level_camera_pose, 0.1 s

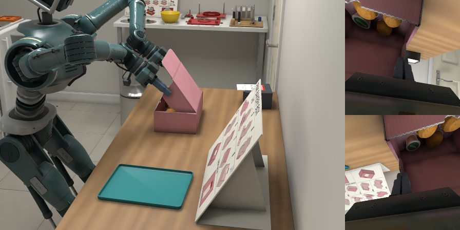R -15 569 1616, 76 64 -12, 17 -2 99, 2. L 17 569 1836, 76 64 -10, 12 2 99, 3. Base. Camera 723, 0 38 93, 100 0 0
R496642654576564488517498599002 L504642709576564490512502599003 B500500500

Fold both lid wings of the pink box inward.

R495644654579561488516498599000 L503643709578561489513502599020
